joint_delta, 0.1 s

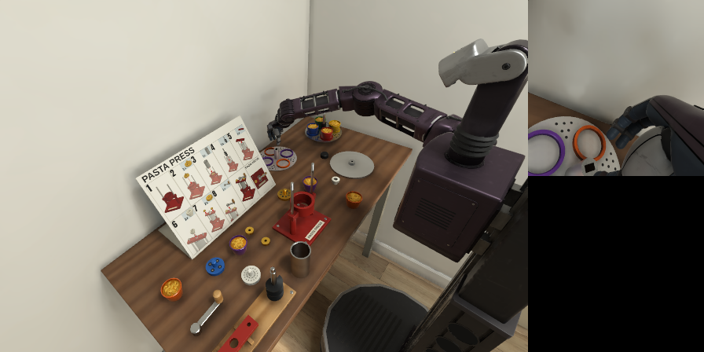R joints 97 14 -115 55 74 -57 69, 694 -102 97, 0 -1 -100, 95 -30 0, 33, tips 12 17 105, 20 62 105, 5 62 105, -8 34 55, -18 33 50. Torso joints 597. Base. Camera 0 574 739, 58 -49 -65, -70 -71 -8

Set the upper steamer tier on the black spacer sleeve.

R486503497505485510515501t500500499i500500500m500500500r500500499l500500500
